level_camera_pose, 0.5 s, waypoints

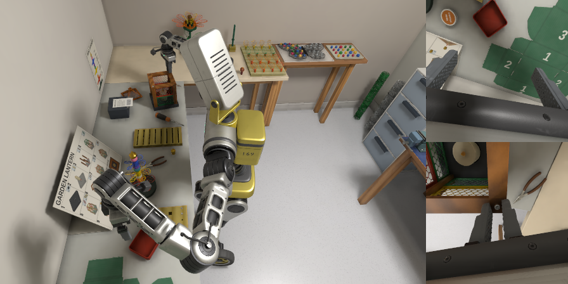R -224 937 1391, 0 100 1, -53 0 85, 16. L -233 785 347, 0 100 0, 29 0 -96, 110. Base. Camera 1925, 4 76 65, 100 -5 0
R444734598500600501447500585016 L442696337500600500529500404110 B500500500

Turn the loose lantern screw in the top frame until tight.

R444735597500600500406500534016
